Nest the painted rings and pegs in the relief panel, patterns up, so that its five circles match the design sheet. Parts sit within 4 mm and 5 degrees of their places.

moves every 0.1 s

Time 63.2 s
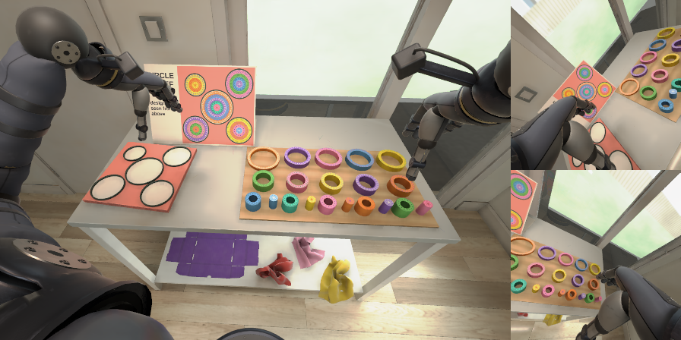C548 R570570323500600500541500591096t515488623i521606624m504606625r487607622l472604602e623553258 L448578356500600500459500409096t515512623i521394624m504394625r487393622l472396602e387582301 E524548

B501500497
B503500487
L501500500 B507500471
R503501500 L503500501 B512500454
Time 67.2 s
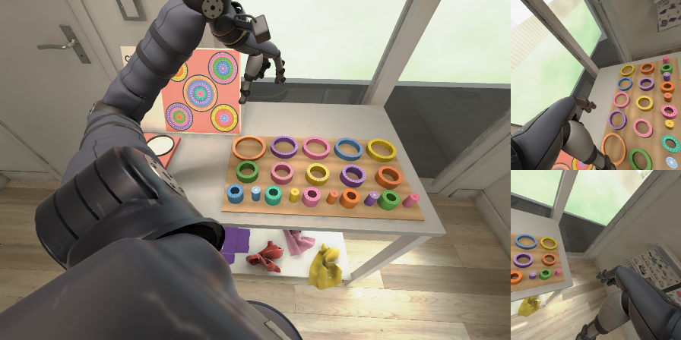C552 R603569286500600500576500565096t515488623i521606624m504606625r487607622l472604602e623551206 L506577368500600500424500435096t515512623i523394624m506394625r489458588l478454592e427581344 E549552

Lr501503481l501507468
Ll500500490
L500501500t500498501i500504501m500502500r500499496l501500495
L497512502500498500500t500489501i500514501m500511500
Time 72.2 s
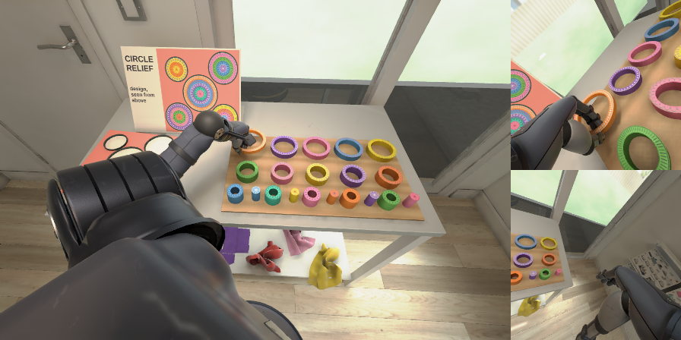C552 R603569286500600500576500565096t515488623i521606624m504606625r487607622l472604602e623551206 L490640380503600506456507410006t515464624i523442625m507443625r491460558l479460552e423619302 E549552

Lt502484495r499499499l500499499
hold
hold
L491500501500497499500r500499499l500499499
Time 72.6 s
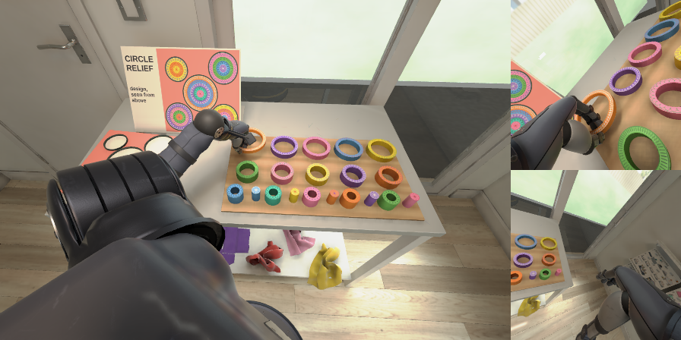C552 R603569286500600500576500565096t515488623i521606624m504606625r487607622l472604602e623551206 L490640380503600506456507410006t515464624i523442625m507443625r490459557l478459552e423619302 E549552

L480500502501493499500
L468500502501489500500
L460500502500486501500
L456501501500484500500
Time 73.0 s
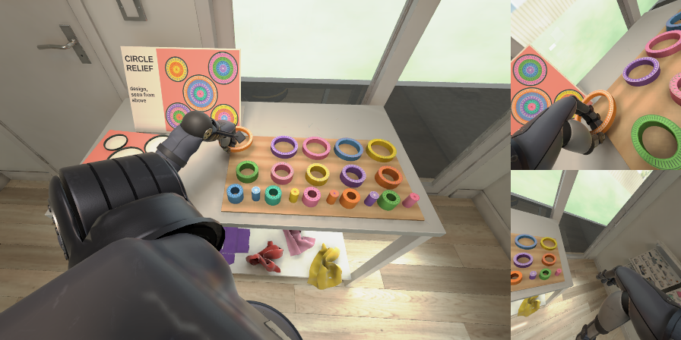C552 R603569286500600500576500565096t515488623i521606624m504606625r487607622l472604602e624551206 L477640381502600507470507405006t515464624i523442625m507443625r490458556l478458551e421620296 E549552

L456501500501484500500
L456501499501484501500
L456501498500484501500
L456501497500485500500
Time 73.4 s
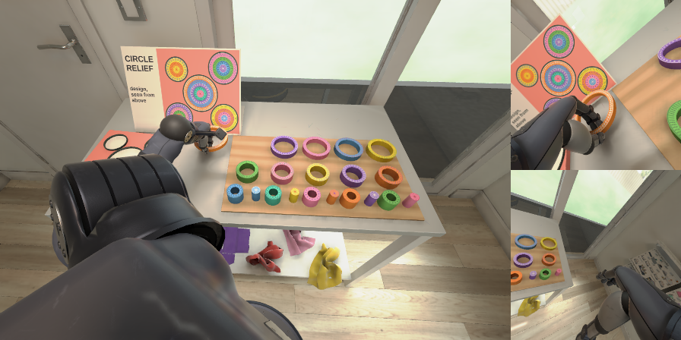C552 R603569286500600500576500565096t515488623i521606624m504606625r487607622l472604602e623551206 L458640381501600508494508401006t515464624i523442625m507443625r490458556l478458551e419620286 E549552

L456501496500485500500
L456501494500484501500
L456500493500484501500
L457500491501485501500e497498483
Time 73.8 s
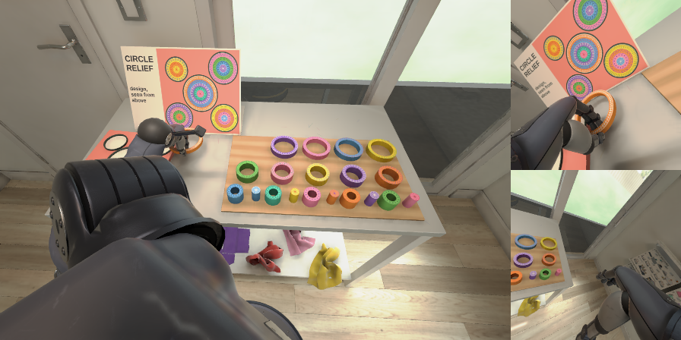C552 R603569286500600500576500565096t515488623i521606624m504606625r487607622l472604602e624551206 L439641379499600508517508402006t515464624i523442625m507443625r490458556l478458551e418620279 E549552

L457501490501485501500
L457501489500485501500
L458501488500484500500
L458501487500485501500
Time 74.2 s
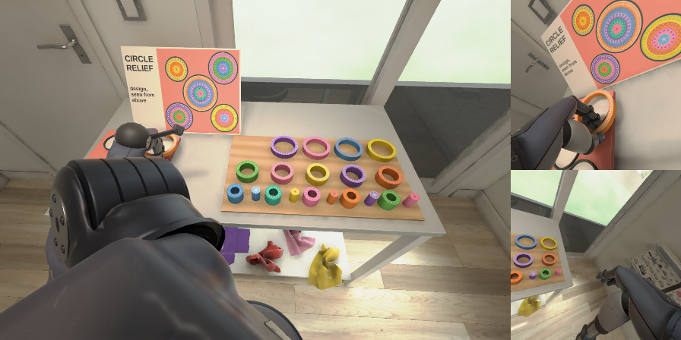C552 R603569286500600500576500565096t515488623i521606624m504606625r487607622l472604602e624551206 L421641374497600508538509408006t515464624i523442625m507443625r490458556l478458551e418620272 E549552

L459501486500485501500
L461501486500486501500
L463501485500487501500t501484494i499507498r500499500
L470502488500489501500
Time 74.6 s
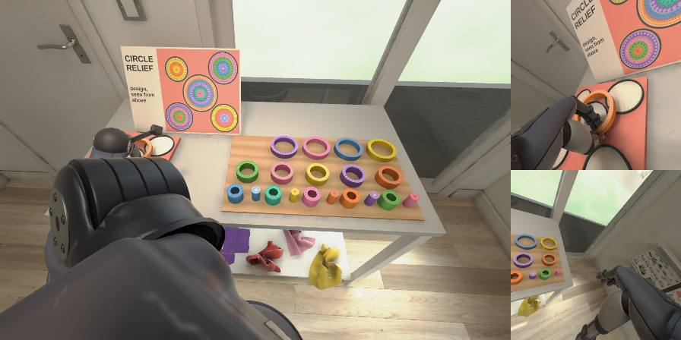C552 R603569286500600500576500565096t515488623i521606624m504606625r487607622l472604602e624551206 L404641368494600507556509418006t515464624i523442625m507443625r490458556l478458551e418620267 E549552

L478503490500492500500e500498493
L488503494500496500500e499498495
Le499499498
hold
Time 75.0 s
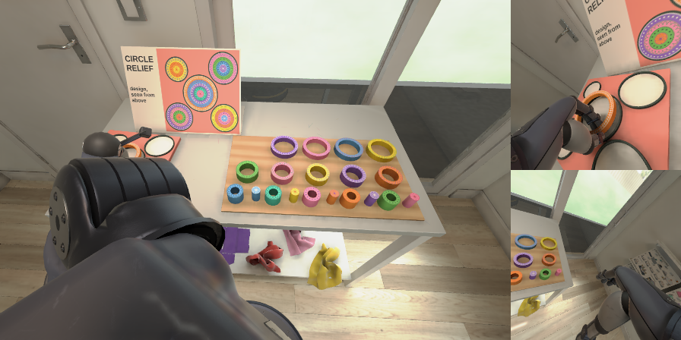C552 R603569286500600500576500565096t515488623i521606624m504606625r487607622l472604602e624551206 L397643365494600507562509422006t515464624i523442625m507443625r490457556l478458551e418619265 E549552

hold
hold
L501503500499500498500
L502506499498500497500
L501506499498500497500
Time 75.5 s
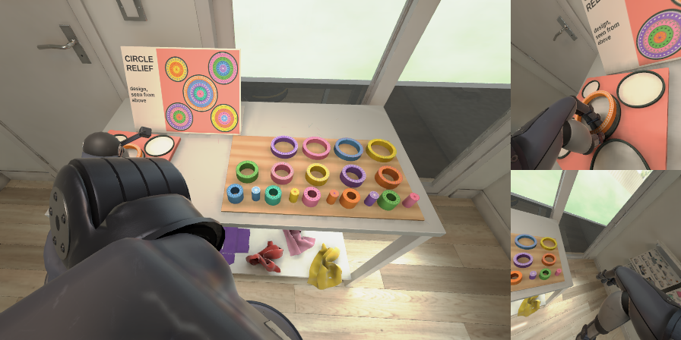C552 R603569286500600500576500565096t515488623i521606624m504606625r487607622l472604602e624551206 L398644365496600505563507422006t515464624i523442625m507443625r490457556l478458551e418620266 E549552

L500505499
L499503500
L499502501
L499501502
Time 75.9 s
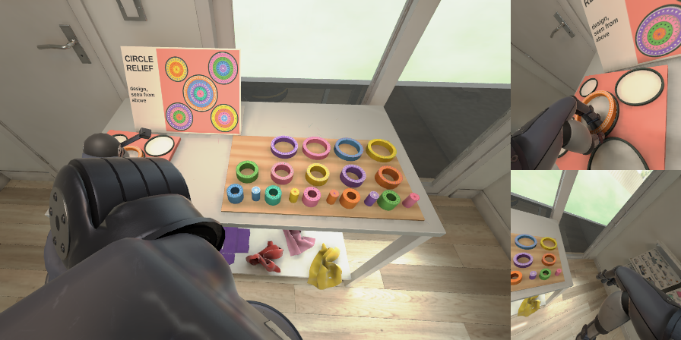C552 R603569286500600500576500565096t515488623i521606624m504606625r487607622l472604602e624551206 L398645365497600504563505422006t515464624i523442625m507443625r490457556l478458551e419620266 E549552

L499501502501500501500t501488496i499506498m499507497
L499501501502500501500t500496499i500502499m500502499
L500502499502500501500t500501500i500499500m500499500
Lt500502500i500498500m500498500
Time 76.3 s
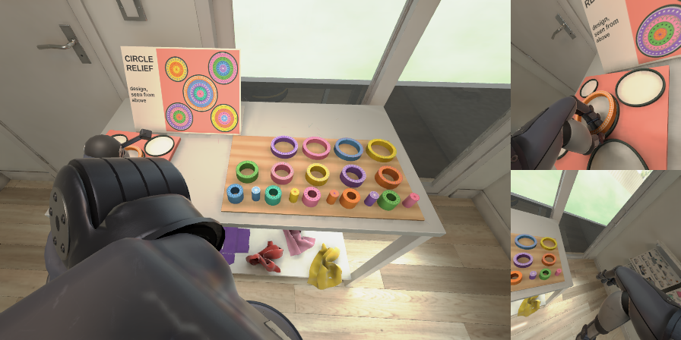C552 R603569286500600500576500565096t515488623i521606624m504606625r487607622l472604602e623551206 L397646365496600506562507422009t515465624i524441625m507442625r490457556l478458551e419620265 E549552

L501501499501500501500t500503500i500497500m500497500
Lt500504500i500496500m500496500
L500501500t500509500i500493500m500492500r500500503l501502502
Lt500510500r500501504l500501503
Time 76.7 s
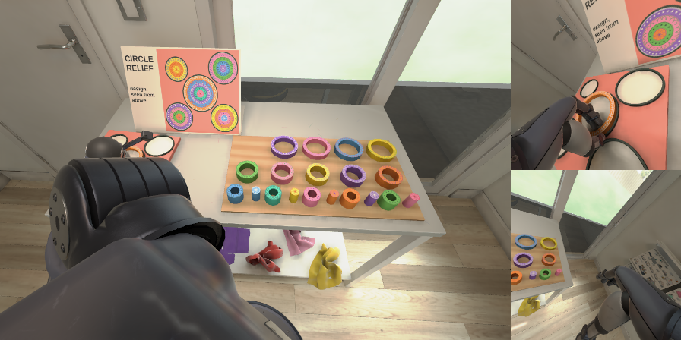C552 R603569286500600500576500565096t515488623i521606624m504606625r487607622l472604602e624551206 L398646365495600507562509422016t515467624i524436625m507436625r490457557l478458551e420620265 E549552

Lt500511501r500502507l500501504
L501499499t500511501m499499500l500501503
L503491499t500512502r500500503l501503504
L508482501500501500500r500500502l501502503
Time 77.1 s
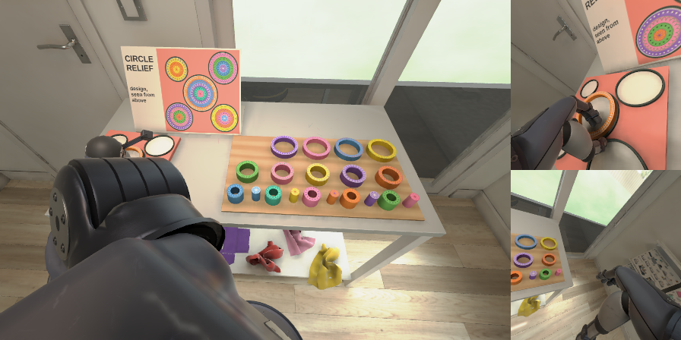C552 R603569286500600500576500565096t515488623i521606624m504606625r487607622l472604602e624551206 L398645365495600507562508422029t515477624i524433625m506432625r490459563l478461556e420620265 E549552

L522483509500506500500t500499500r500500502l500500503
L538490516500511500500t500495500l500500502
L548496519500513500500t500494500r500501501l500500501e499501517
L550498519499514500500
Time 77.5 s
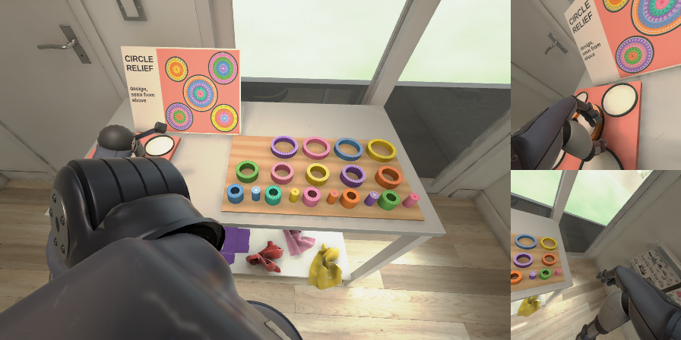C552 R603569286500600500576500565096t515488623i521606624m504606625r487607622l472604602e624551206 L412640371496600508552509415028t515475625i524433625m506432625r490459565l479461559e419620270 E549552

L550499517499514500500
L550498515500514500500
L550498514500514499500
L550499513500514499500
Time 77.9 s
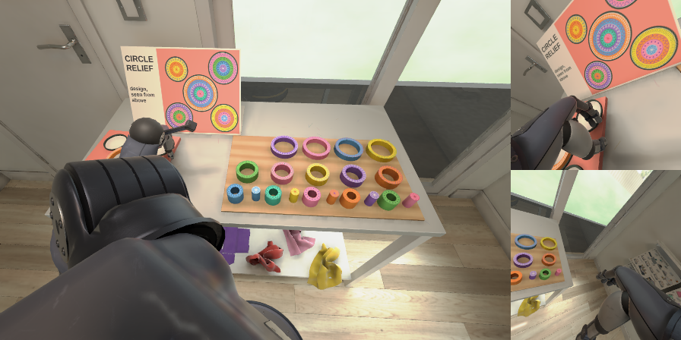C552 R603569286500600500576500565096t515488623i521606624m504606625r487607622l472604602e623551206 L434639378497600508533508406026t515474625i524433625m506432625r490460566l479461559e420622279 E549552

L551499512500514500500
L551499510500515500500e504500522
L551499509500515499500e504500523
L551499508500514499500e508501524
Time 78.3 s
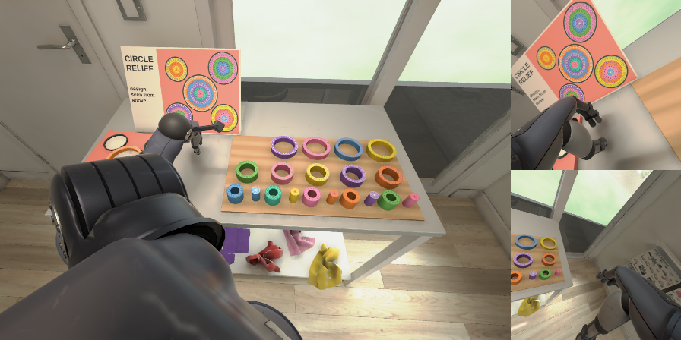C552 R603569286500600500576500565096t515488623i521606624m504606625r487607622l472604602e623551206 L456639382499600508512508401026t515474625i524433625m506432625r490460566l479461559e422622289 E549552

L552499507500514499500e511501525
L552498506500514500500
L552499504500514500500
L552500502500514499500
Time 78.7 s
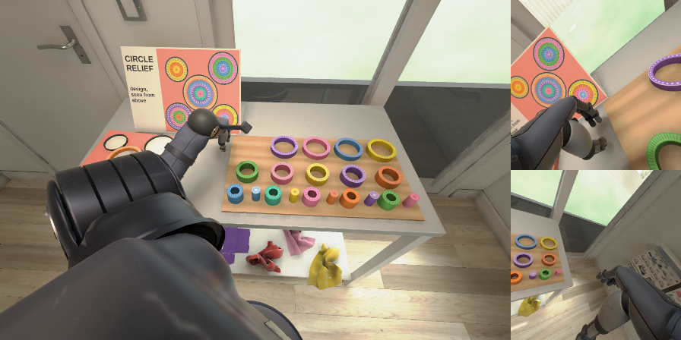C552 R603569286500600500576500565096t515488623i521606624m504606625r487607622l472604602e623551206 L478639385500600508491508401026t515474625i524433625m506432625r490460566l479461559e428623300 E549552

L552500501500514499500
L552499500500513500500
L552499500500513500500
L552500498500513499500
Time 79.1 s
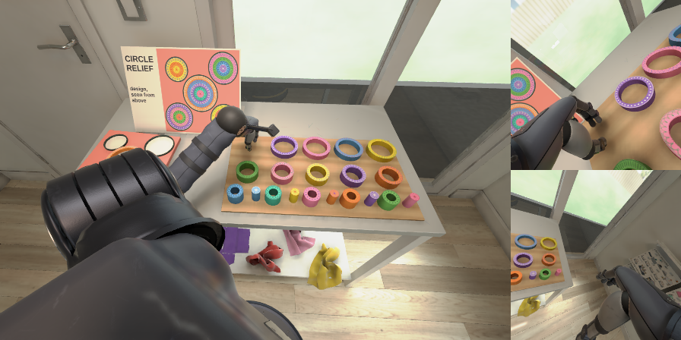C552 R603569286500600500576500565096t515488623i521606624m504606625r487607622l472604602e624551206 L501639385501600507472507404026t515474625i524433625m506432625r490460566l479461559e436623310 E549552

L549501497500512499500
L544500496500511499500
L535501496500509500500
L526502497500506500500
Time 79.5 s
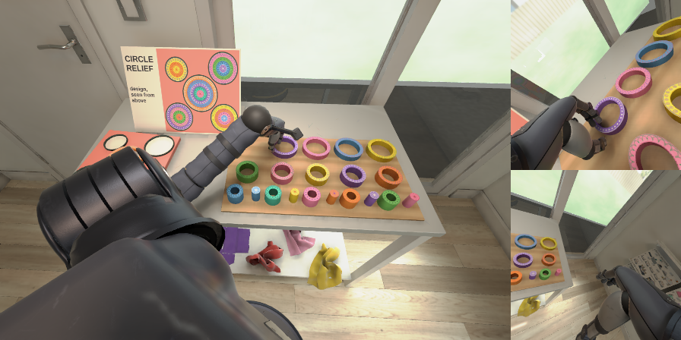C552 R603569286500600500576500565096t515488623i521606624m504606625r487607622l472604602e623551206 L519639384502600507457507410026t515474625i524433625m506432625r490460566l479461559e446624316 E549552

L514502498500503499500
hold
hold
L499499500500500500500
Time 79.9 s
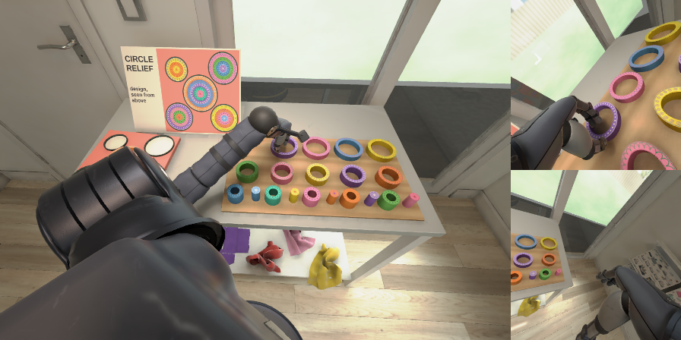C552 R603569286500600500576500565096t515488623i521606624m504606625r487607622l472604602e624551206 L523640383503600507454507411026t515474625i524433625m506432625r490460566l479461559e448624317 E549552

hold
L500501500
L500510500
L499519501
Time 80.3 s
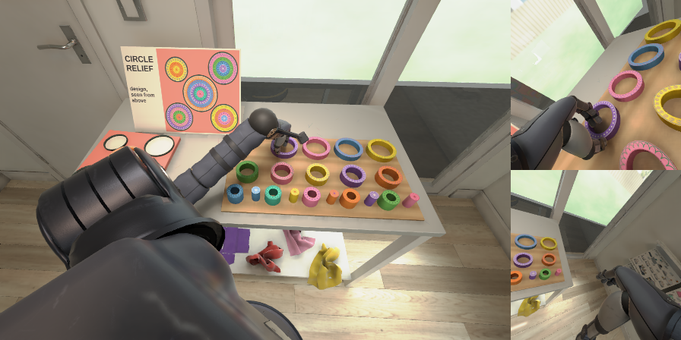C552 R603569286500600500576500565096t515488623i521606624m504606625r487607622l472604602e623551206 L523642383503600507454507411026t515474625i524433625m506432625r490460566l479461559e448624316 E549552

L499521501
L500518500
L500511499
hold
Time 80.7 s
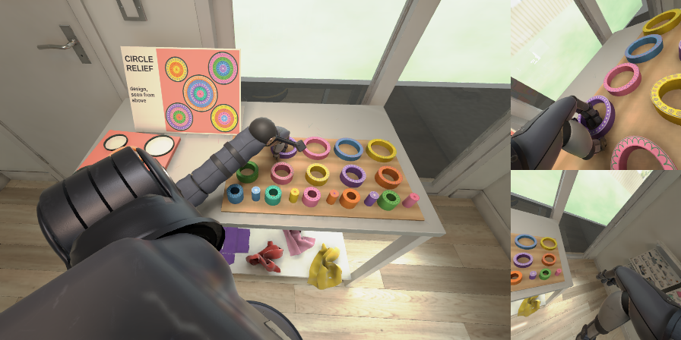C552 R603569286500600500576500565096t515488623i521606624m504606625r487607622l472604602e623551206 L523649383503600506454507411026t515474625i524433625m506432625r490460566l479461559e447626314 E549552

hold
Lt500495500i500504500m500504500
Li500505500m500505500
Lt500495500i500505500m500505500
Lt500495500i500505500m500505500
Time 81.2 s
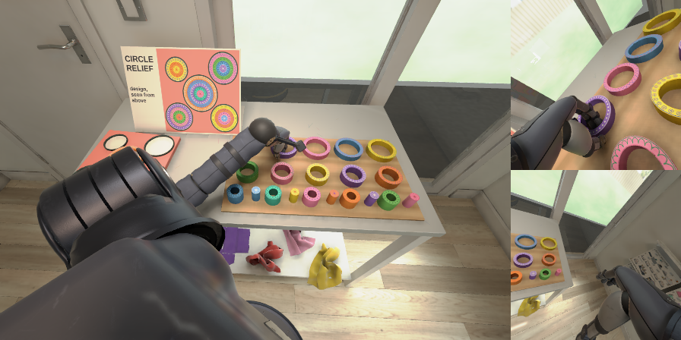C552 R603569286500600500576500565096t515488623i521606624m504606625r487607622l472604602e623551206 L523649383503600507454507411017t515469625i524437625m506437625r490460566l479461559e447626314 E549552

Lt500495500i500505500m500505500
Lt500495500i500505500m500505500
Lt500499500i500506500
Lt500495498i500502499m500502498
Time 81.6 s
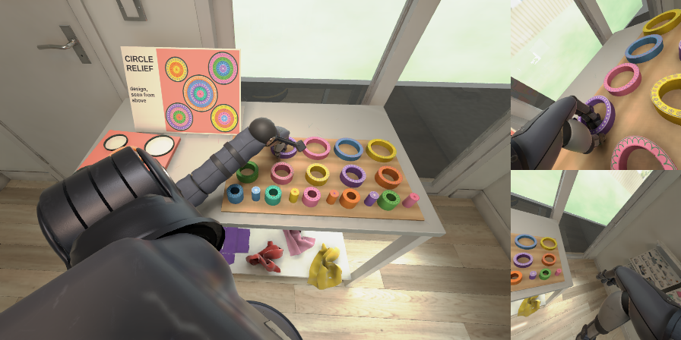C552 R603569286500600500576500565096t515488623i521606624m504606625r487607622l472604602e623551206 L523649383503600507454507411009t515466625i524442626m506441626r490460566l479461559e447626314 E549552

Lt501488496i499504498m500505497r500499498l500499499
Lt502481493i498506497m500507496r500500497l501499497
Li498508497r500500497
L500499500t501483494m499508497r500500497l501499497
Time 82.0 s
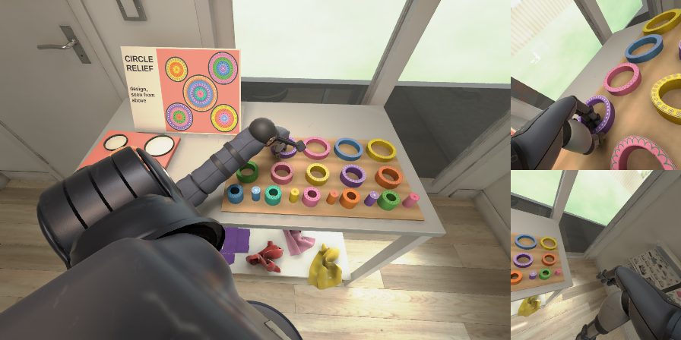C552 R603569286500600500576500565096t515488623i521606624m504606625r487607622l472604602e623551206 L523649383503600507454507411007t516464624i523442625m507442625r490460563l479460557e447626314 E549552

L500498500r500500497
L500491500r500500497l500500498
L500484500r500500497l500500498
L500477500
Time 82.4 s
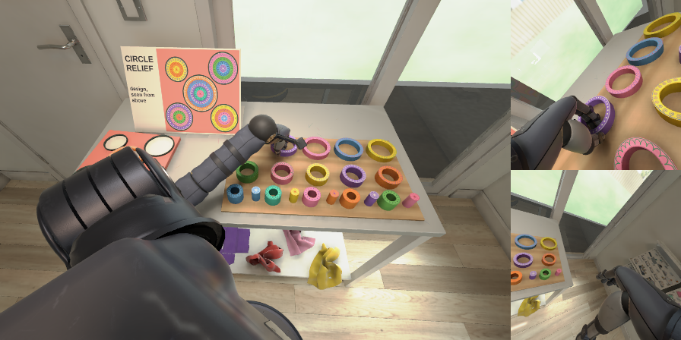C552 R603569286500600500576500565096t515488623i521606624m504606625r487607622l472604602e623551206 L523645383503600507454507411007t515464624i523442625m506442625r491460559l479460554e448625315 E549552

L500474500m500508496r500499498l500499498
L500482500
hold
Lr499499498l500499499
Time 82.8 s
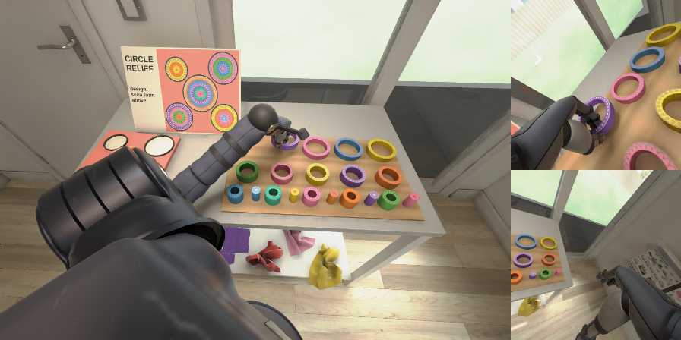C552 R603569286500600500576500565096t515488623i521606624m504606625r487607622l472604602e623551206 L523638383503600506454507411007t515464624i523442625m507442625r490459557l479459552e449624318 E549552

hold
L498500500
L488500501500497500500r500498499
L475500503500494500500
L462499504500491500500
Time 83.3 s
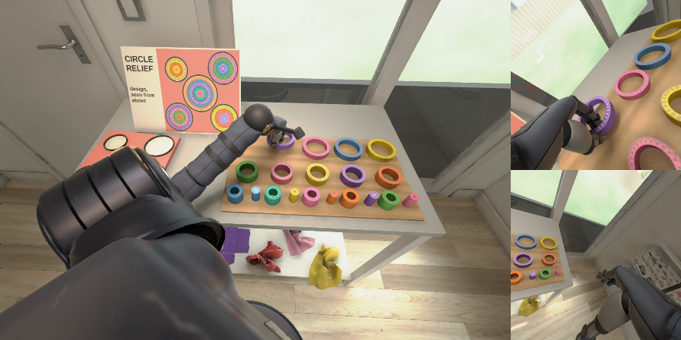C552 R603569286500600500576500565096t515488623i521606624m504606625r487607622l472604602e623551206 L517638384503600507458507409007t515464624i523442625m507442625r490457556l478458551e445624316 E549552

L453499504500489500500
L450500502500488500500
L451500501500488500500
L451500501500488500500
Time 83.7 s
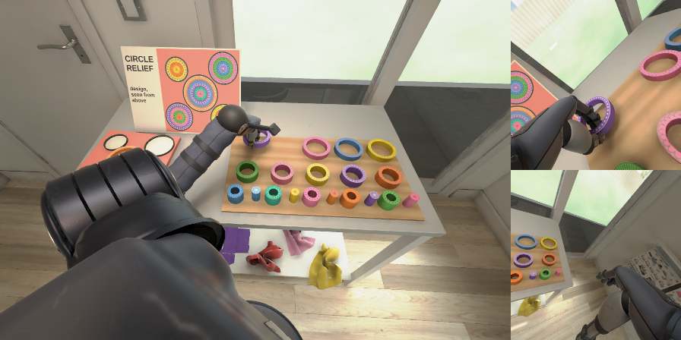C552 R603569286500600500576500565096t515488623i521606624m504606625r487607622l472604602e624552206 L497638385502600507474507404007t515464624i523442625m507442625r490457556l478458551e435623308 E549552

L451500500501487500500
L451500498501487500500
L451500497500487501500
L451500496500487501500e484497479
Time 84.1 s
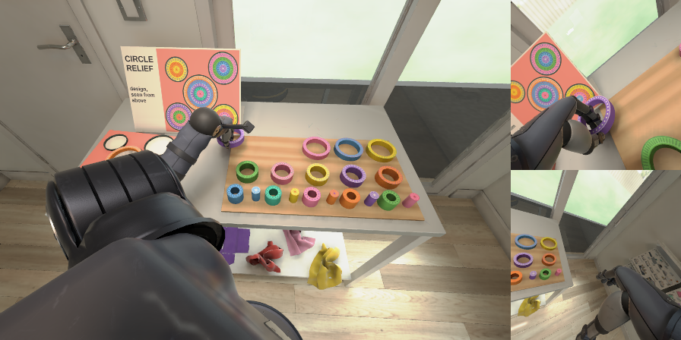C552 R603569286500600500576500565096t515488623i521606624m504606625r487607622l472604602e624552206 L476638385501600508493508401007t515464624i523442625m507442625r490457556l478458551e427623298 E549552

L451500496500487501500e485497478
L452500494500487500500e488498478
L452499493500486500500e491498477
L452499491500486501500e492498477
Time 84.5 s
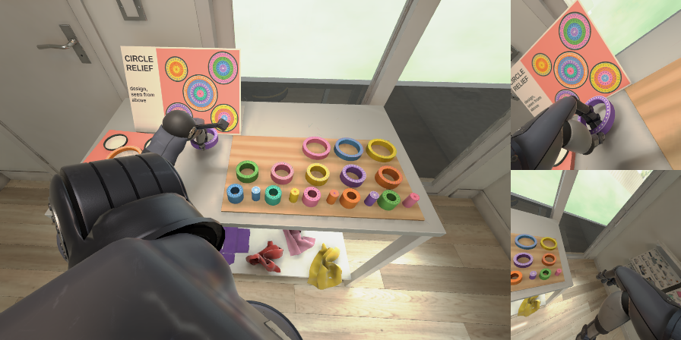C552 R603569286500600500576500565096t515488623i521606624m504606625r487607622l472604602e624551206 L455638382500600508513508401007t515464624i523442625m507442625r490457556l478458551e422622289 E549552

L452500490500487501500
L453500489500487500500
L453500488500487500500
L453500487500486501500
